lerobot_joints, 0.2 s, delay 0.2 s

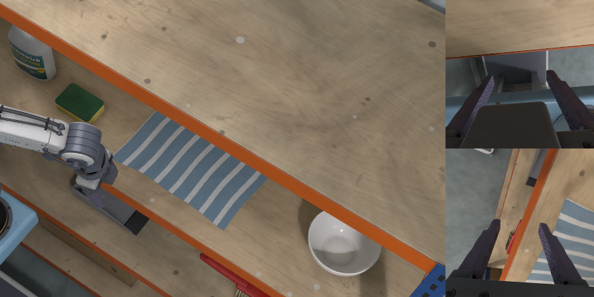R joints 60 -12 122 10 65 13, 451 -402 1053, 18 0 -98, 96 23 18, 58. L joints -57 -1 127 0 54 57, 436 -57 971, 0 0 -100, 0 -100 0, 80. Torso joints 630. Camera -61 -917 2434, 46 23 -86, 55 -84 7
{"right_j1.pos": 59.7, "right_j2.pos": -12.3, "right_j3.pos": 122.4, "right_j4.pos": 10.0, "right_j5.pos": 64.8, "right_j6.pos": 13.1, "right_grip.pos": 73, "left_j1.pos": -57.1, "left_j2.pos": -0.5, "left_j3.pos": 127.0, "left_j4.pos": 0.0, "left_j5.pos": 53.6, "left_j6.pos": 57.0, "left_grip.pos": 100, "t1.pos": 630.1}

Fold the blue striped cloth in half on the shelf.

{"right_j1.pos": 55.7, "right_j2.pos": -13.7, "right_j3.pos": 124.8, "right_j4.pos": 14.8, "right_j5.pos": 60.8, "right_j6.pos": 51.0, "right_grip.pos": 64, "left_j1.pos": -57.1, "left_j2.pos": -0.5, "left_j3.pos": 127.0, "left_j4.pos": 0.0, "left_j5.pos": 53.6, "left_j6.pos": 57.0, "left_grip.pos": 100, "t1.pos": 630.1}
